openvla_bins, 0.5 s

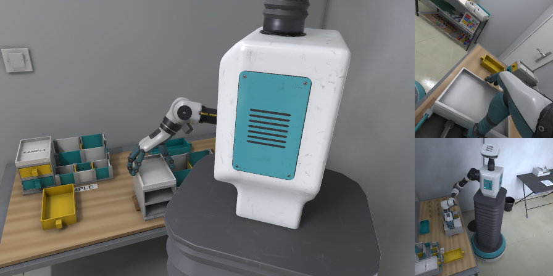R -181 103 1020, -6 92 38, -92 10 -38, 96, tips 15 -22 117, 21 109 123, 4 112 122, -13 112 118, -27 106 101. Base. Camera 692, 3 -89 -44

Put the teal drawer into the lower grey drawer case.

128 112 120 128 128 128 255 129 131 130 128 130 127 128 128 128 128 129 128 128 129 127 128 128 128
